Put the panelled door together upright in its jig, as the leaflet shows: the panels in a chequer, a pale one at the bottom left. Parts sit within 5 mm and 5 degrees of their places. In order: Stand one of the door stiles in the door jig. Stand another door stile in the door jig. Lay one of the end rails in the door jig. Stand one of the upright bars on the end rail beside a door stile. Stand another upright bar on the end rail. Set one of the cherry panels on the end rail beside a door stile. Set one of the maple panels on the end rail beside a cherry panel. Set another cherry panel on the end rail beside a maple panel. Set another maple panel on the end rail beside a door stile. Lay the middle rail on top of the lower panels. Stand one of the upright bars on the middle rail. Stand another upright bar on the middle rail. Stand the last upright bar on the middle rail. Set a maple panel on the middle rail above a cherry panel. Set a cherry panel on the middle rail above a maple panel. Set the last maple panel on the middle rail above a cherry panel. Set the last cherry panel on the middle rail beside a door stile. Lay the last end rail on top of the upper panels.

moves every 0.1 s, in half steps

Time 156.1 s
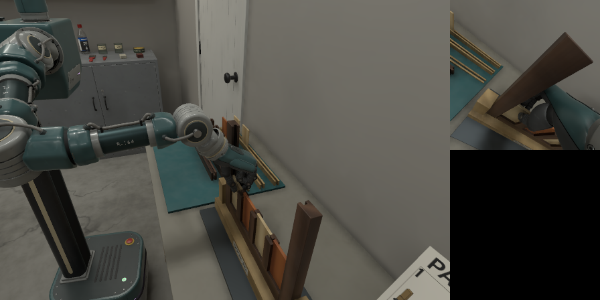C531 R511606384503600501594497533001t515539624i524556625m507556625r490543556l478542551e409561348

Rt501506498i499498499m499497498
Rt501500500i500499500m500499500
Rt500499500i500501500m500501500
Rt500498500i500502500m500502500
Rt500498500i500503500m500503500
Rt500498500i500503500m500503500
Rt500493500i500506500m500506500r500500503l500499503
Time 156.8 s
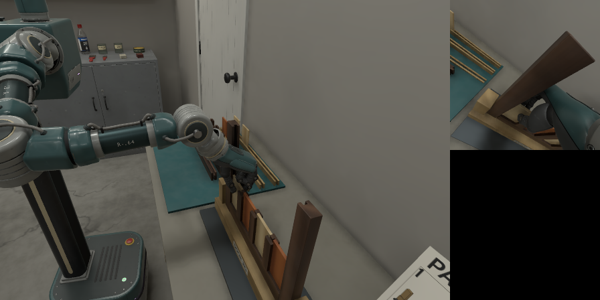C531 R511606384503600501594497533007t515536624i524559625m507558625r490543556l478542551e409561348

Rr500499504
Rr500497504l501498506
Rr500498505l500499504
Ri499501500r500499505l500500503
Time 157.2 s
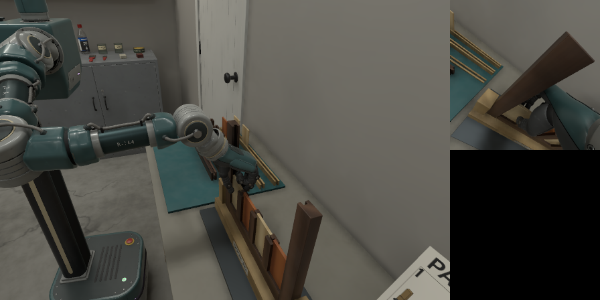C531 R511606384503600501594497533019t515530624i524564625m507564625r490540561l478540556e409561348

Rr500500504l500500502
hold
Rr500500502
Rl501500501
R498496501t500497500i500503500m500503500
R498486501t500495500i500504500m500505500
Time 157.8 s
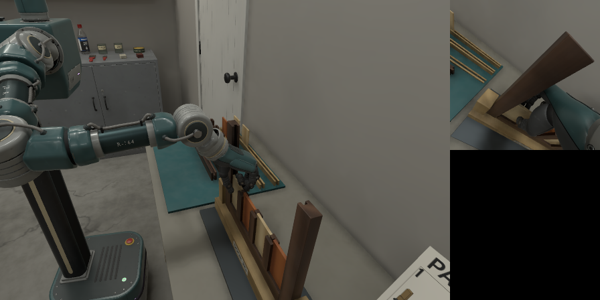C531 R511606384503600501594497533021t515529624i523565625m507565625r490540566l479540559e409561348

R496472501l500499501
R482458495t500498500
R465452488501500497500
R437466475
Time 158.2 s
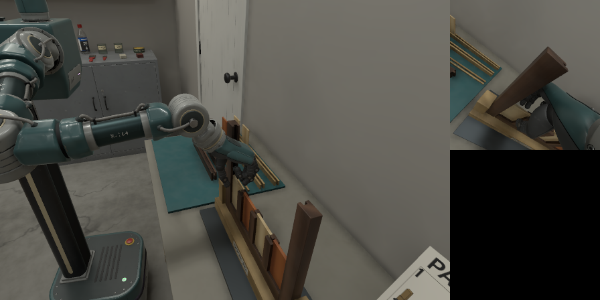C531 R509599382504600501594496533028t515525624i523569625m507569625r490540566l479539560e406556346

R415490475501500497500
R406506504501500494500
R409516540503500493500
R428520578504498495500
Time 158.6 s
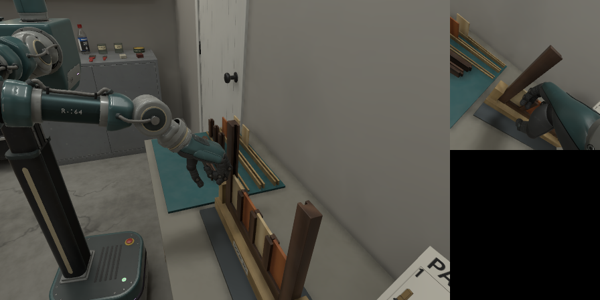C531 R491600382507600501594493533028t515525624i523569625m507569625r490540566l479539560e394528341

R449524600504498495500
R468526614
R477526615502500496500
R482524616504500495500
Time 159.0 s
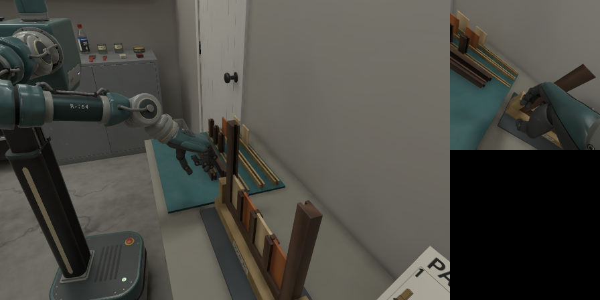C531 R483605403510599503594490534028t515525624i523569625m507569625r490540566l479539560e396536341

R482522616503500493500
R485524617503500493500e541624532
R490526616e546628546
R492528617502500496500
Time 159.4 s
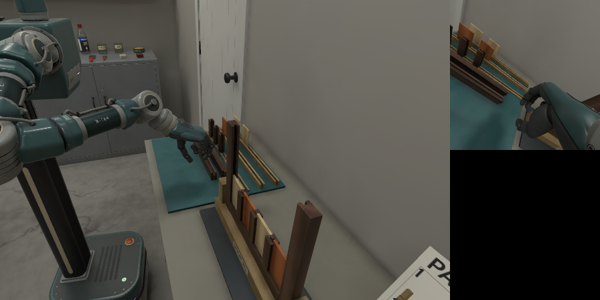C531 R481609426514599505593485533028t515525624i523569625m507569625r490540566l479539560e404562347

R494530615502500496500
R497530616501500494500
R498530615501500494500
R498530615
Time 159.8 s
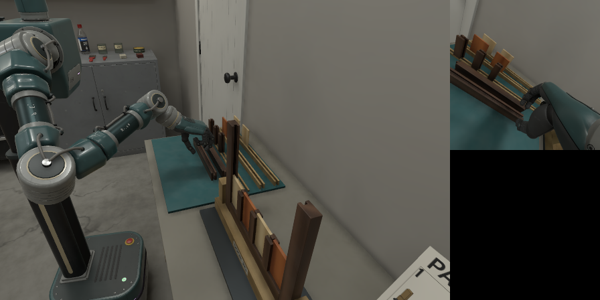C531 R481615449517598507593482533028t515525624i523569625m507569625r490540566l479539560e413585363

R500530609502500496500
R498536593e523552576
R498540572502500496500
R497540538
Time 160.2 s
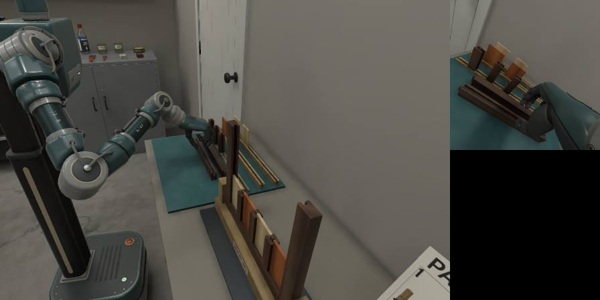C531 R481622468519598508592480533028t515525624i523569625m507569625r490540566l479539560e418597380

R496534515
R497520502
hold
hold
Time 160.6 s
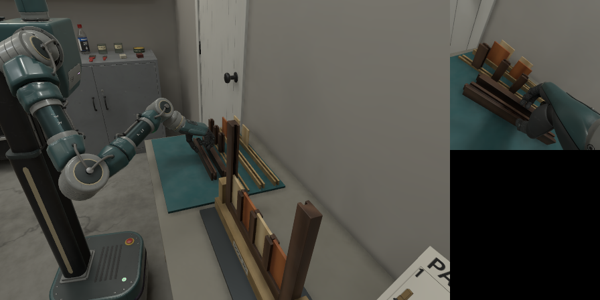C531 R481627469519598508592479532028t515525624i523569625m507569625r490540566l479539560e417599381

R498498501
hold
R498502501
R499510503500498500500
R499522503
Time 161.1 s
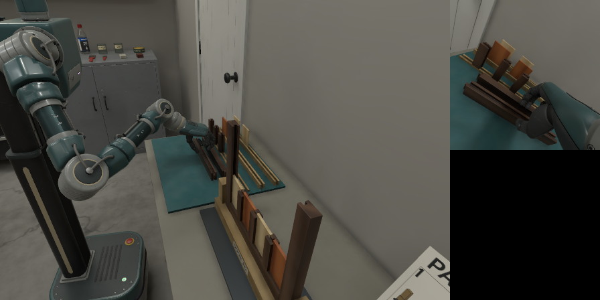C531 R481628470519598509592479533028t515525624i523569625m507569625r490540566l479539560e417599381

R501530502
R499530503
R498524501
R498516501
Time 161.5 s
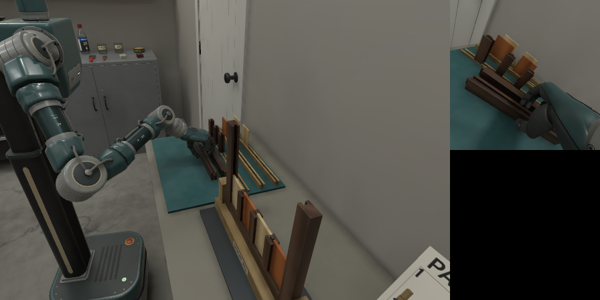C531 R481633470519598509592479533028t515525624i523569625m507568625r490540566l479539560e415601382

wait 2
Rm499501501
hold
Rt500503500i500497500m500499501
Rt500505500i500495500m500496501
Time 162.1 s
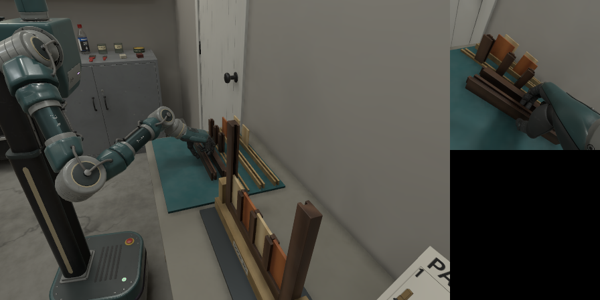C531 R481634470520598509592479533025t515527624i523567625m506566625r490540566l479539560e415601382

Ri500495500
Rt500504500i500495500m500495500
Rt500504500i500494500m500494499
Rt500499500i500499500m500499500
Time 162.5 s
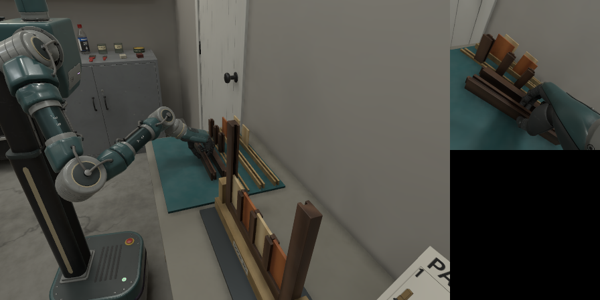C531 R481634470519598509592479533017t515530625i524562626m506562626r490540566l479539560e415601382

Rt500506498i500497498m500497498r500500499l500500499
Rt501514495i499494497m500494497r500500497l501500497
R497498499t502519494i499492497m500492496
R498486501r500500497l501501497
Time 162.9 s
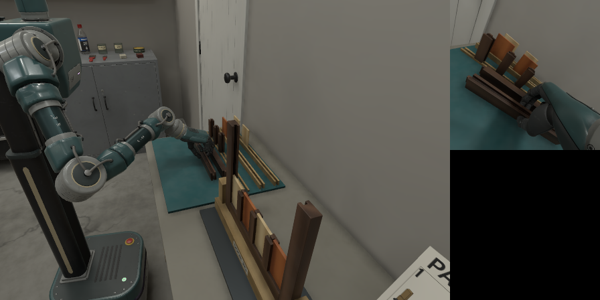C531 R481634470519598509592479533015t515531624i524562625m507562625r490540564l479539557e415601382

R498470501i499492498m499492497r500500497l501501497
R499444496r500500497
R498426482r500500497l500500498e523470480
R498414458498500501500e520454458
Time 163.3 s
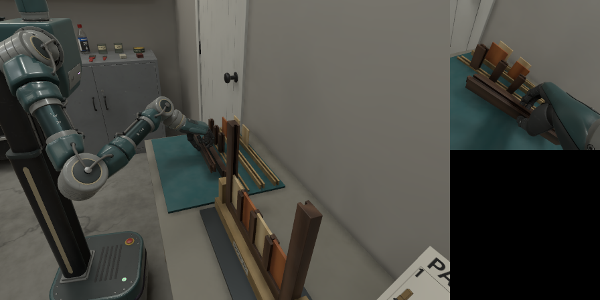C531 R481625468519598509592479533015t515532624i524562625m506562625r490540561l479540554e417598380

R498410433r500501497l500500498e510442440
R498410419498500501500e500432430
R499410416498500501500
R499410416497500502500r500501498l500501499
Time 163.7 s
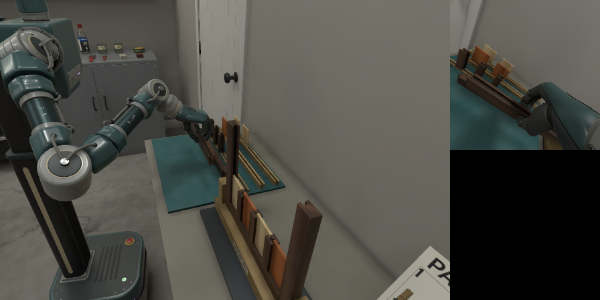C531 R481605451518598507592480533015t515532624i524562625m506562625r490541558l479540552e418585367

R500410415
R502412414
R506414413499500503500i498491497r499501499l500501499
R510418411
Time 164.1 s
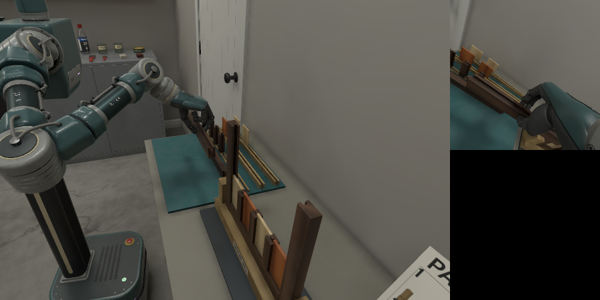C531 R482591435517598506592482534015t515532624i524562625m506562625r490541556l478541551e413568353

R514418411498502501500
R516420409498502501500
R519422407498500501500
R523424407
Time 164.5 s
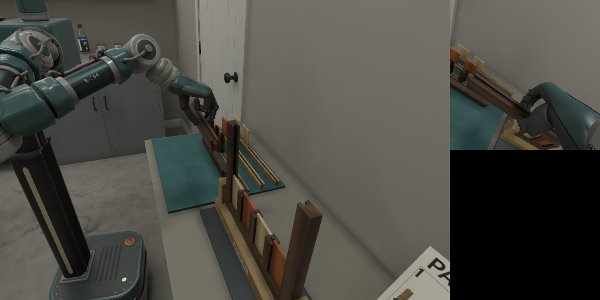C531 R487573414516599505593484534015t515531624i523562625m506562625r490542556l478542551e404549344

R525426405498500501500
R531432406
R537438405
R546446404498500501500
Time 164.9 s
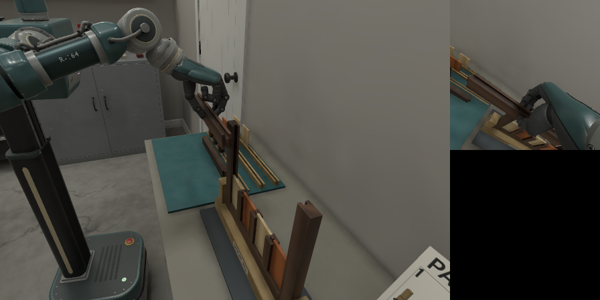C531 R494560395515599504593485534015t515531624i523562625m506561625r490542556l478542551e397537341

R552454402
R560464403e551556518
R566472404498502501500e568552529
R569480409
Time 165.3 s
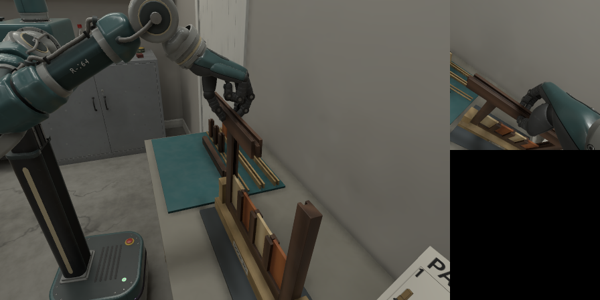C531 R505554377514599504593485533015t515531624i523562625m506561625r490542556l478542551e406547344

R571486413
R565494422497500502500
R553502435
R530516463
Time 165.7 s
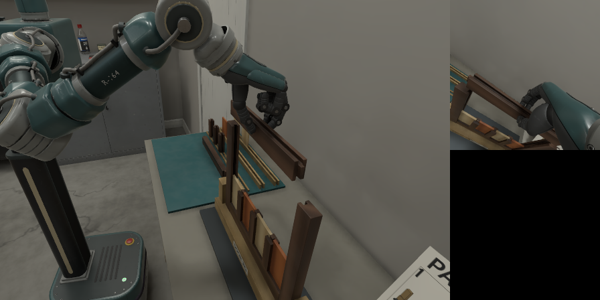C531 R520553359513599503593487534015t515531624i523562625m506561625r490542556l478542551e421550352

R511524485
R499520498
hold
R497498502499500498500
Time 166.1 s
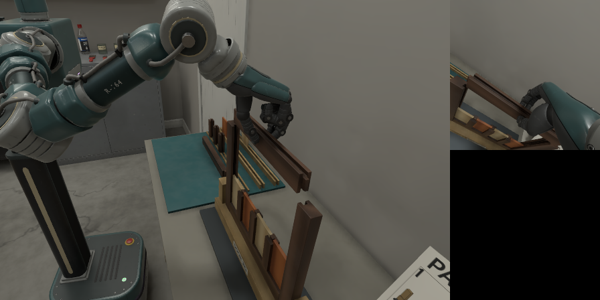C531 R521556358513599502593487534015t515531624i523562625m506561625r490542556l478542551e421551353

hold
hold
R497506502498498501500t501517494m500493497r500501500
R497512502499496503500
R496518505499496503500
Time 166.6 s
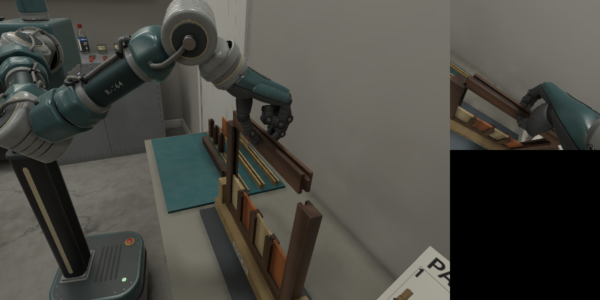C531 R521558358513599502593487535015t515532624i523562625m506562625r490542556l478542551e421551353

R496518505499498503500
R496520505
R497518502503500501500
R497516502
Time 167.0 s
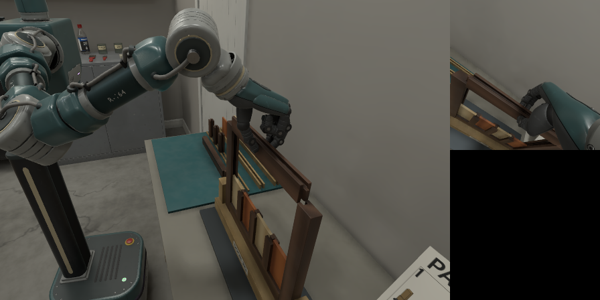C531 R521562359511599503593488536015t515532624i523562625m506562625r490543556l478542551e421553353

R497514499503500501500
hold
hold
hold
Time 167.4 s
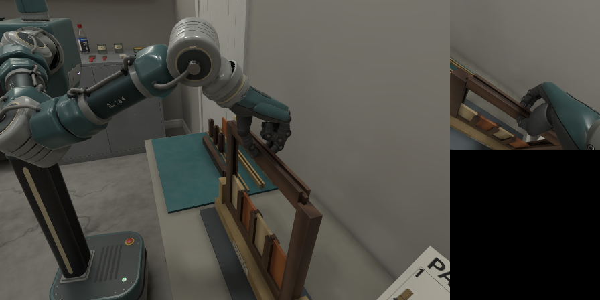C531 R521564359511599504593488536015t515532624i523562625m506562625r490543556l478542551e420554353

hold
hold
hold
R495496503
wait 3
R497508502
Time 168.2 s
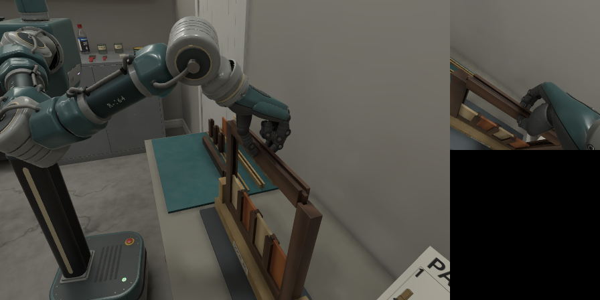C531 R521564359511599504593488536015t515532624i523562625m506562625r490543556l478542551e420553352

R497522502
R497542502
R497560499
R497574499
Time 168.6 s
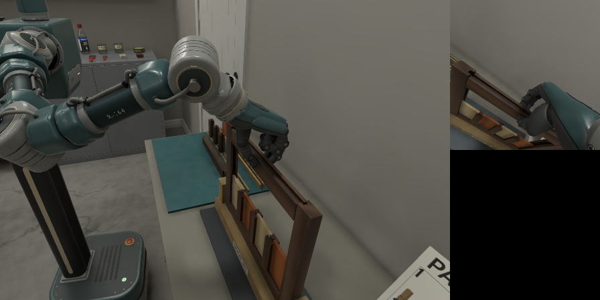C531 R521572359511599504593488536015t515532624i523562625m506562625r490543556l478542551e418556352

R497580502502500499500
R497582502
R497580502
R498566501500502500500e491518501
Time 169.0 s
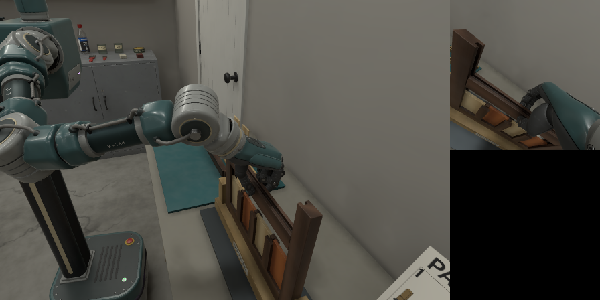C531 R521588359511599505593488536015t515532624i523562625m506562625r490543556l478542551e414561351

R497552502
R497534502
R497522502
R497510502
